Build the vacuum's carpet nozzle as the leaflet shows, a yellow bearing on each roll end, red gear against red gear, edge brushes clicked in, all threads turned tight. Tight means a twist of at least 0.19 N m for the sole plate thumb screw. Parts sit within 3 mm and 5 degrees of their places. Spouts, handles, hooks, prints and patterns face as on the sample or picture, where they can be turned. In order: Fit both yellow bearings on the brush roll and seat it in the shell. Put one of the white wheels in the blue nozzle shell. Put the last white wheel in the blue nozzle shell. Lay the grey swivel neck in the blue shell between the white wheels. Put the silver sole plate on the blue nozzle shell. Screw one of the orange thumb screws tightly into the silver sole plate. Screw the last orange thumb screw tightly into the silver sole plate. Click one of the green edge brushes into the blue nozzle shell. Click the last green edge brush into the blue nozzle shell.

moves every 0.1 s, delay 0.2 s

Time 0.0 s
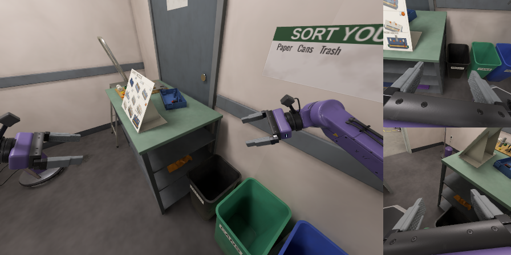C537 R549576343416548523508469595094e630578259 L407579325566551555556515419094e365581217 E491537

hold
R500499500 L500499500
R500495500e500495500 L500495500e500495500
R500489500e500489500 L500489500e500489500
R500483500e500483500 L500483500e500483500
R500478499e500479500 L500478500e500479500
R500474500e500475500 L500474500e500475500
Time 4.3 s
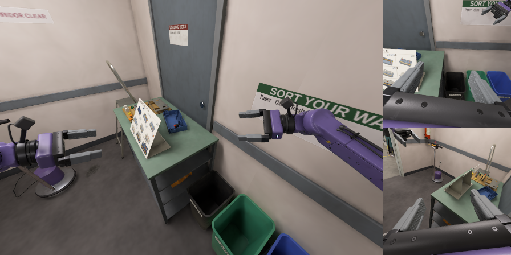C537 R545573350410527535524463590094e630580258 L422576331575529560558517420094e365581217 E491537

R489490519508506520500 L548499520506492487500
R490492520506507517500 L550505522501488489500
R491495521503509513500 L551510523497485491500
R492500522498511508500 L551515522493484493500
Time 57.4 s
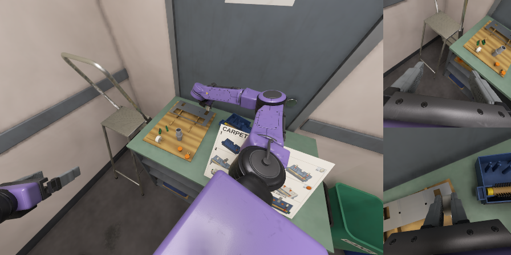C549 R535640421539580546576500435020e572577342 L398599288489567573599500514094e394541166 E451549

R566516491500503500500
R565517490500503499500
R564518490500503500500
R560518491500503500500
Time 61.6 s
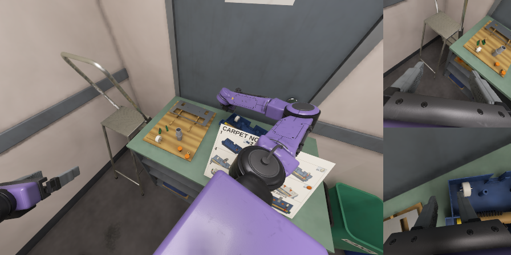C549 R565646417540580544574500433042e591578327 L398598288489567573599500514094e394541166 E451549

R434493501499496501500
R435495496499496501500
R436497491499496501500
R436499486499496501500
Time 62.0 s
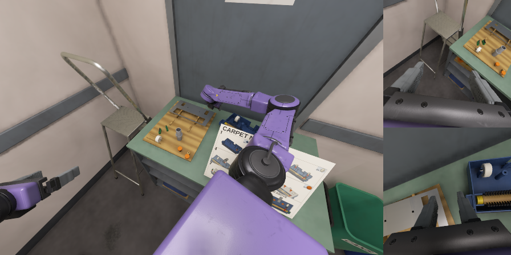C549 R541643418537581545577500437042e581577336 L398598288489567573599500514094e394541166 E451549

R436499483499496501500
R436500482498495501500
R436500481498495501500e463501515 Le500500499
R437500481499496501500
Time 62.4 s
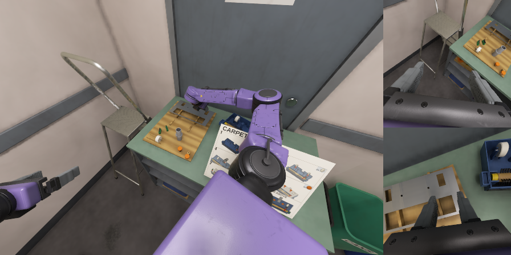C549 R518643414534582546580500440042e569576344 L398598288489567573599500514094e394541166 E451549

R437501480499496501500
R438502478499496501500
R440503474499495501500
R442504470499495501500
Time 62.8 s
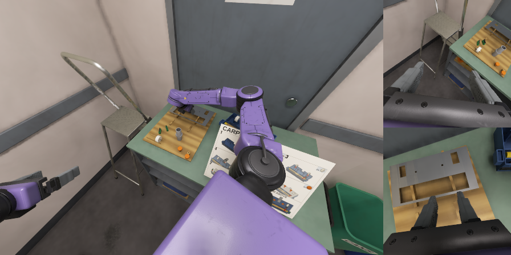C549 R495643407531583546583500445042e555576349 L398598288489567573599500514094e394541166 E451549

R445506466499496501500
R447507463499496501500
R448508461499496501500
R449509460499496501500
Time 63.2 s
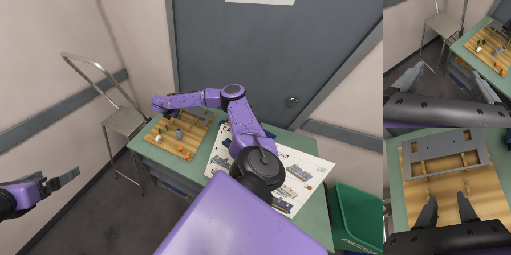C549 R474645396528584547586500449042e540576352 L398598288489567573599500514094e394541166 E451549

R451511461499496501500e460510494
R457513465499496501500 Le500500500
R464517471
R475520480500498501500
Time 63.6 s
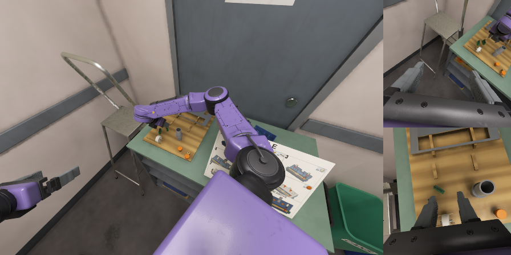C549 R456649382525585547589500454042e525579351 L398599288489567573599500514094e394541167 E451549

R485521488
R493519494
R498516497
R499510499
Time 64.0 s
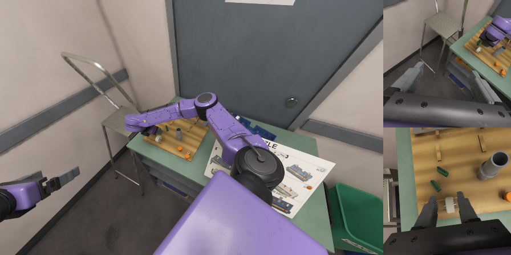C549 R447655375523585547590500456042e516583348 L398598288489567573599500514094e395541167 E451549

hold
hold
hold
R501504501
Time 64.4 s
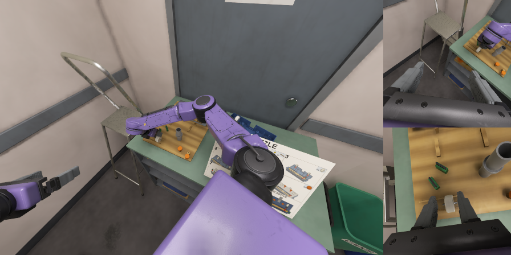C549 R447659375523585547590501456042e514586347 L398598288489567573599500514094e394541166 E451549

R501508501
R501515501
R501519500499500499500
R501519500
R500514500
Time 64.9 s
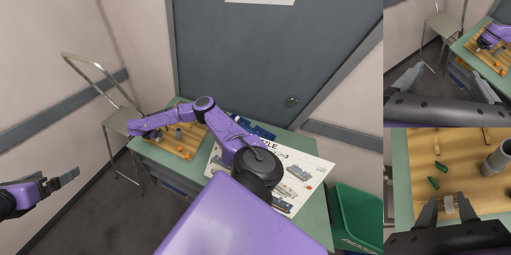C549 R447662375523585547590501456042e514587347 L398598288489567573599500514094e394541166 E451549

R500508499
hold
R500500500
hold
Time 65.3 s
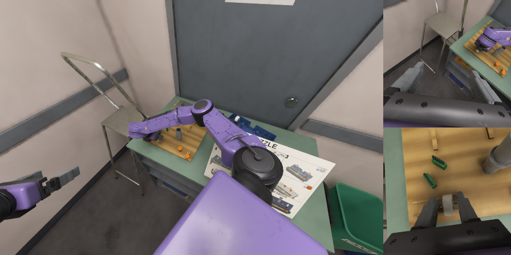C549 R447667375524585547590499456042e513590346 L398598288489567573599500514094e394541166 E451549

hold
R500500500500500500460
R500500500500500500460
R500500500500500500476
hold
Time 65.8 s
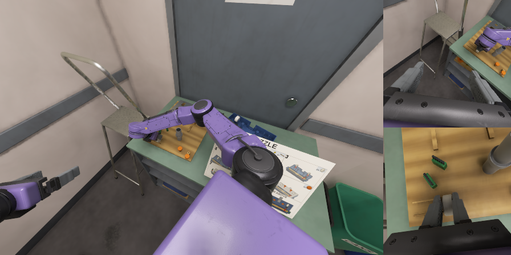C549 R447667375523585547590500456020e513590346 L398598288489567573599500514094e394541166 E451549

R500497500
R500493500
R500486500
R501478500
R503471502500500501500
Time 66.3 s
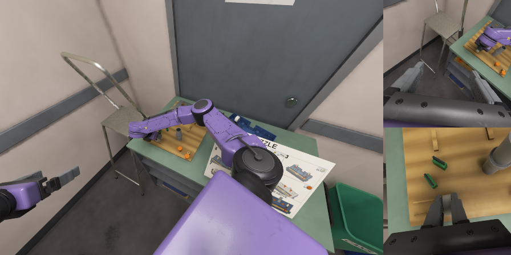C549 R447665375523585547590500456020e513590346 L398598288489567573599500514094e394541166 E451549

R506467506499499504500
R512467513498499507500
R519470520497498511500
R526474528497498515500
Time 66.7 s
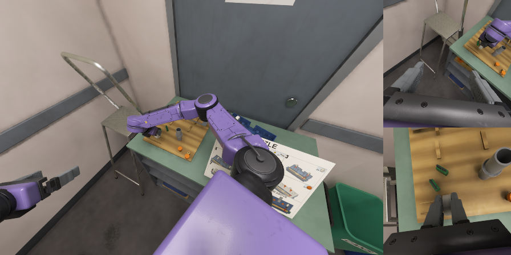C549 R448655376520586547590502457020e516585348 L398598288489567573599500514094e395541167 E451549

R531478534496497518500
R535480538495497520500
R536480539495497522500
R536480539495497522500
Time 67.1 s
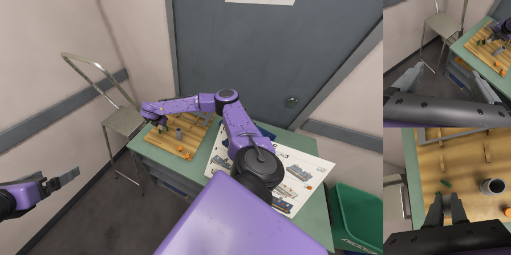C549 R457646386503590543590517459020e535581351 L398598288489567573599500514094e394541166 E451549

R537480538495497522500
R539482536496497519500
R543485532497497516500
R549490526499497512500
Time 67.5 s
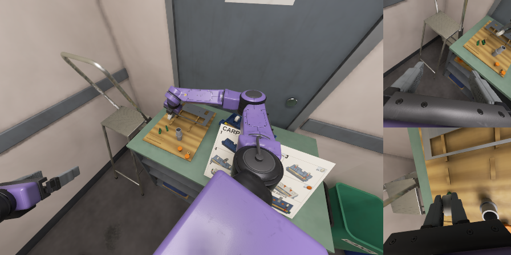C549 R471639400477590537584538460020e558580348 L398598288489567573599500514094e394541166 E451549

R555494519500498508500
R560498513
R563502510501499500500
R565504508501499498500
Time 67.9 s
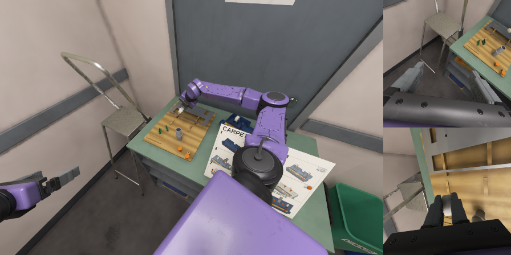C549 R489636409463586535579549463020e574578341 L398598288489567573599500514094e394541166 E451549

R565504508502499498500
R565504507502499498500
R566504508502499498500e523491475
R566504507502499498500e520491477
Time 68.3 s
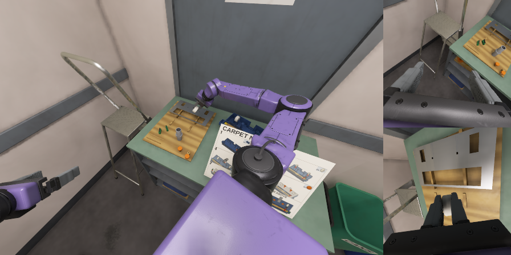C549 R512637412463586536580549464020e586575332 L398598288489567573599500514094e394541166 E451549

R566503508502499498500
R565504506502500498500
R565505504501500497500
R564506498501502495500
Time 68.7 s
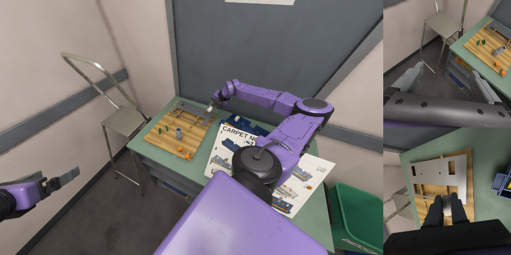C549 R535638415465586538581548467020e594572323 L398598288489567573599500514094e394541166 E451549

R564507491500504493500e513492478
R563508483499507490500e513488476
R561509475498509488500e512483474
R560510470498510486500
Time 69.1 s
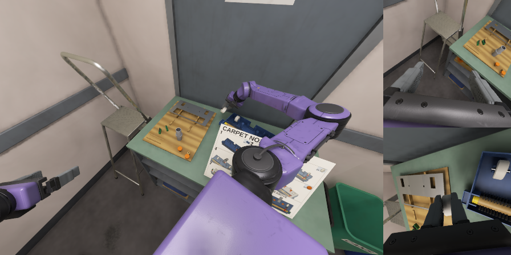C549 R559640413471587539583543465020e599571316 L398598288489567573599500514094e394541166 E451549

R560511467498511485500
R561511466498512484500
R561511466498512485500e505481476
R560511466499512485500e503481478
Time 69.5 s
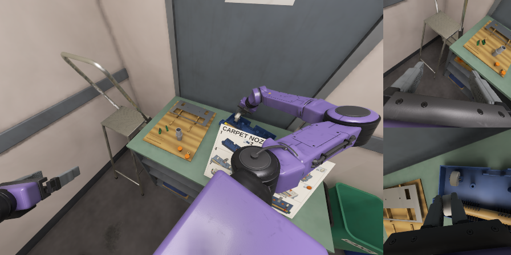C549 R581644403492591540584528453020e603565306 L398598288489567573599500514094e394541167 E451549

R560510466500512485500e502482479
R559510467501512485500e501485482
R558510468501511485500e501488484
R551511471501510487500e501494488
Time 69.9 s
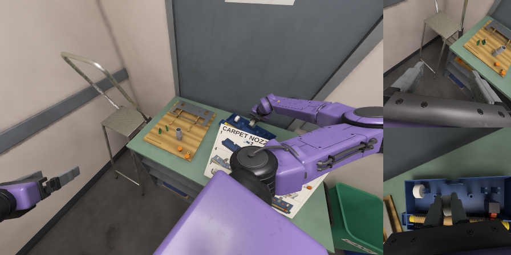C549 R602648391515591539580512441020e605558297 L398598288489567573599500514094e394541166 E451549

R542511476502508489500e501497491
R529511483501506492500
R518509490501504495500
R509506495
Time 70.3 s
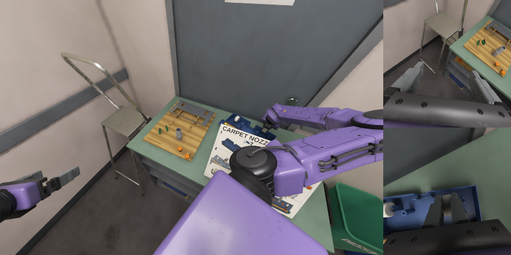C549 R620652381533587538573502432020e605555292 L398598288489567573599500514094e394541167 E451549

hold
hold
R500500500
hold
